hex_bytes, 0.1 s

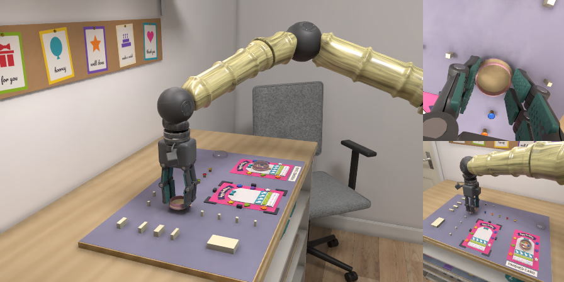R -86 442 901, 0 100 0, -93 0 37, 46. Camera 498, 0 31 95, 100 1 0

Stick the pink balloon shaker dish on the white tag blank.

7FF7FF7CC8008008009B5
